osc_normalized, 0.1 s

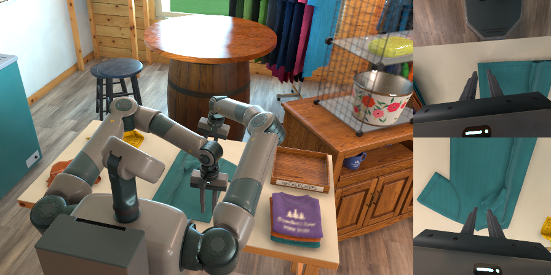R 731 -56 66, 0 19 -98, 2 98 19, 28. L 423 -137 42, 0 0 -100, -7 100 0, 28. Base. Camera -588 -347 1045, 82 18 -55, 23 -97 2

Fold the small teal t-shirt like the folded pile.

[-0.009, -0.129, 0.021, -0.034, -0.003, -0.003, 0.56, 0.000, 0.000, 0.000, 0.000, 0.000, 0.000, 0.56, 0.000, 0.000, 0.000]
